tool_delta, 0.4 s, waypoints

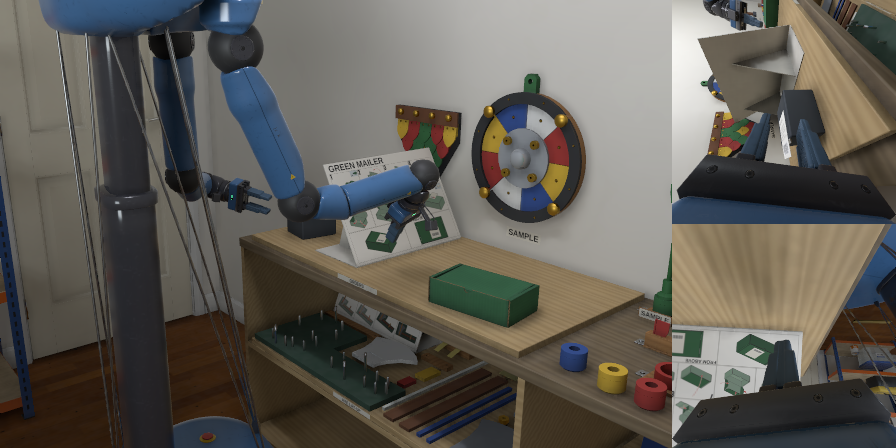R 146 557 1760, -29 84 47, -67 17 -72, 0. L -222 567 2128, 92 22 -33, -15 96 22, 38. Base. Camera 685, 0 29 96, 100 0 0

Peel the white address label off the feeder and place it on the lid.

R500500500 L386523502503507500500 B500501500
